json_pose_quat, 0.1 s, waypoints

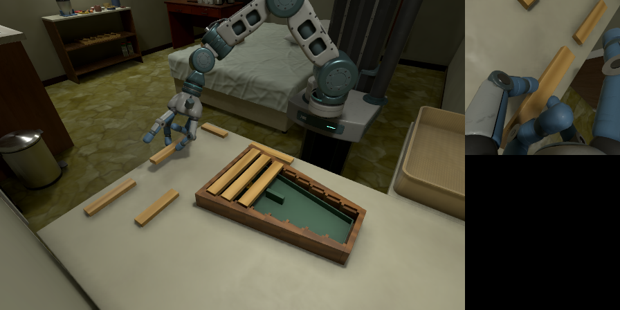R 618 -236 55, 58 2 -82, 5 -100 1, 23, tips 0 -21 157, 107 0 151, 0 22 159, 23 0 98. Base. Camera 973 308 507, -59 -51 -63, -64 76 -1
{"arm": {"position": [0.618, -0.236, 0.055], "rotation": [0.001, -0.953, -0.028, -0.303], "gripper": 0.023, "thumb": [0.000, -0.021, 0.157], "index": [0.107, 0.000, 0.151], "middle": [0.000, 0.022, 0.159], "ring": [0.023, 0.000, 0.098]}, "base": [0.000, 0.000, 0.000]}

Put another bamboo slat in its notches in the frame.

{"arm": {"position": [0.610, -0.178, 0.074], "rotation": [0.008, -0.954, -0.030, -0.299], "gripper": 0.009, "thumb": [0.000, -0.015, 0.154], "index": [0.106, 0.000, 0.151], "middle": [0.000, 0.013, 0.156]}}
